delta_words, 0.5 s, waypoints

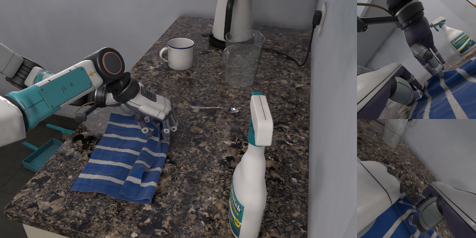R -49 534 683, 3 100 0, 100 -3 10, 22, tips 15 30 121, 21 66 123, 4 67 122, -13 68 119, -27 70 108. L -57 539 752, 72 69 -10, -69 73 5, 0, tips 16 -41 123, 22 -54 121, 4 -51 123, -12 -48 120, -28 -50 106. Camera 574, 0 59 81, 100 -1 0

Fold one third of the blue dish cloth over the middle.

R down 9 away 1 tipright 1 close 2t499500500i500496500m500497501r500498501l500497500 L right 0 open 1t502479490i499511496m501507496
